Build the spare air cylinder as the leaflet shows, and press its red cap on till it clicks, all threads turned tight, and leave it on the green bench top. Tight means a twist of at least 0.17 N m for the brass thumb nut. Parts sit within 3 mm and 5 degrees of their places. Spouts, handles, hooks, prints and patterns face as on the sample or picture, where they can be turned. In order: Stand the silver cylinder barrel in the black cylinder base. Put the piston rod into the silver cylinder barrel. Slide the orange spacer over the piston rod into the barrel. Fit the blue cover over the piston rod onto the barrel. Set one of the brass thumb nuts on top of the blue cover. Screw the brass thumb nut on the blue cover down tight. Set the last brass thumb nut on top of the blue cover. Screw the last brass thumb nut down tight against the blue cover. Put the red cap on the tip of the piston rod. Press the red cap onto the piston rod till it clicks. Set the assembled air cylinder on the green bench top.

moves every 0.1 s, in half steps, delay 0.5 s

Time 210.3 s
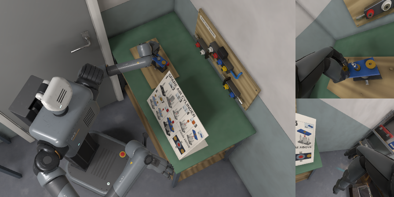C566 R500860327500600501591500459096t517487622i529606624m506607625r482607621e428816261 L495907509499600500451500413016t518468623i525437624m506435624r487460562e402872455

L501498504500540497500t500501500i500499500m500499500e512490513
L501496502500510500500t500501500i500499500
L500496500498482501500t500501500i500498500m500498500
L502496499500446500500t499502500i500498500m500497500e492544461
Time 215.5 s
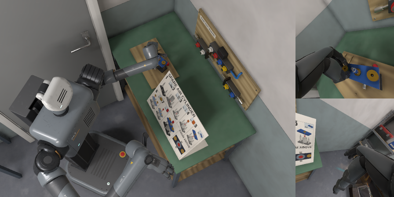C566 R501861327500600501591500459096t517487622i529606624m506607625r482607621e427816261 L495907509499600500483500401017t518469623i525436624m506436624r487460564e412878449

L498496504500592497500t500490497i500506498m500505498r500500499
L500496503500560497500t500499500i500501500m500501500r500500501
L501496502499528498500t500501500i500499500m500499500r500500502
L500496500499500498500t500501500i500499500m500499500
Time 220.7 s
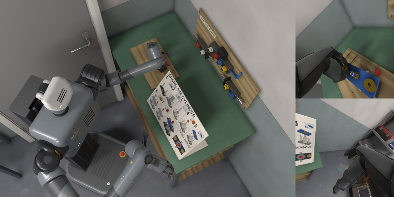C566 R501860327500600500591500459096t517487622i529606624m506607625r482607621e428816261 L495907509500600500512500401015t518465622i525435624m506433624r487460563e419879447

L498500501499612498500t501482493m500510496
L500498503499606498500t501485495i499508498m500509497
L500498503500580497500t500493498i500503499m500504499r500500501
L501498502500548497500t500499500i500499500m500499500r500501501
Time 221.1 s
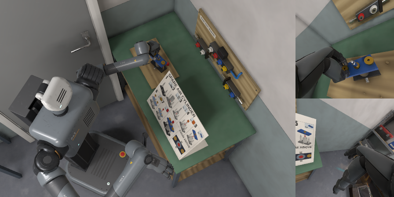C566 R500860327500600501591500459096t517487622i529606624m506607625r482607621e428816261 L495908509499600500437499422015t518466622i525436624m506434624r487460560e399871455

L503496500499516498500t500501500i500499500r500501501
L502496499499490498500i500498500m500498500
L500498497500454500500t500501499i500498500m500498500e489536468
L500498497498420501500t500501499i500497500m500497500
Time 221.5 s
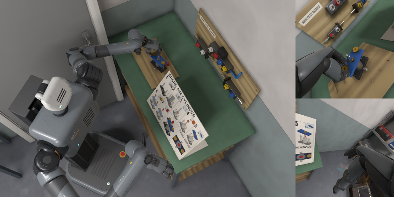C566 R500860327500600501591500459096t517487622i529606624m506607625r482607621e428816261 L494908510499600500400499491016t518467622i525435624m506434624r487459558e388851473

L502498496500400500500i500499500m500498500e514590423
L503498498500392500500t500504500r500500502
L505500497500388500500t500504501m500501500r500500503
L504500499501386502500m500502500r500500503
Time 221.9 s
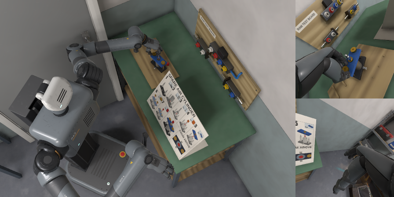C566 R501860327500600500591500459096t517487622i529606624m506607625r482607621e428816261 L494908510500600500400500496021t517470623i525434624m506432624r487460559e389847476

L503502500501386502500
L503504500501386502500t500502501i500498501m500500501r500500503e611544462
L502502499501408502500t500497501m500504501r500500505
L502500499501444502500i500499500m500499500
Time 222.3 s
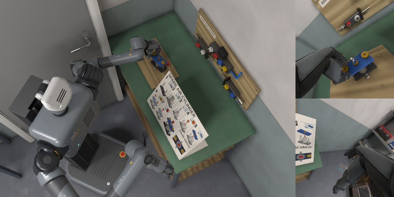C566 R500860327500600500591500459096t517487622i529606624m506607625r482607621e428816261 L494907509500600499430499429025t517472622i525432624m506430624r487460560e391864462

L500502500501476502500t500495500m500500499
L500500500501492502500t500497499i500504499m500504498
Lt501486495i499510498m500510497r500500498
L500500500t502474490i499515496m500515495r500500497
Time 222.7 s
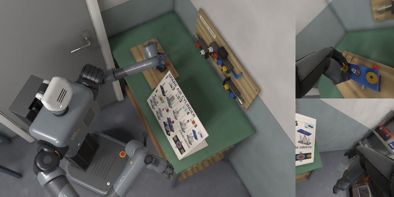C566 R501860327500600500591500459096t517487622i529606624m506607625r482607621e428816261 L495907509501600499505499400028t517475623i526431625m506430625r487460563e412877450

Lt504469486i499518494m500517493
L499500498500506500500r500500497
L499500498500512500500t504471487i499516495r500500497
L499500498500542500500t504473488m500515494
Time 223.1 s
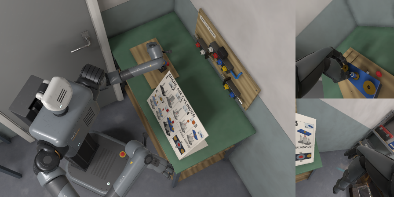C566 R500860327500600500591500459096t517487622i529606624m506607625r482607621e428816261 L495907510500600500523500403021t517470623i525432624m506432624r487460567e420879448

L499500498500582500500t503476490i499514496m500514495r500500497e411476524
L496500498500608500500t503479491i499513496m500513495
L496500498498614501500t503481493i499511497m500511496r500499497
L497502500497616500500t502484494i499511497m500510496
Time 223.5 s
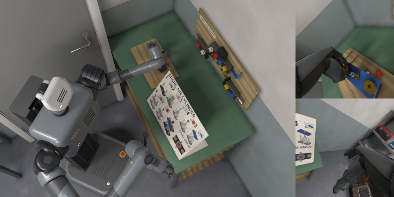C566 R501860327500600500591500459096t517487622i529606624m506607625r482607621e428816261 L495907510500600500520500402015t517466622i525434624m506435623r487460563e419879449

L498500501499616498500t501485495i499510497m500509497r500499498
L498500501499610498500t501486496i499509498r500499498
L498500501499604498500t501487496m500508497
L500500500499590498500t501492498i500505499m500505499r500499500
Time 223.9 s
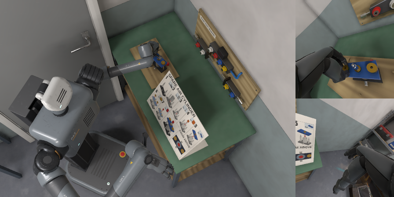C566 R500860327500600500591500459096t517487622i529606624m506607625r482607621e428816261 L495907509499600500459500409015t518466622i525434624m506435624r487460560e404874453

L501500502499560498500t500498500i500501500m500501500r500500501e514468534
L502498499499528498500t500500499i500499500m500499500r500501501e514508502
L500498497500502500500t500500499i500498500m500498500
L500498500498472501500t500500499i500497500m500497500
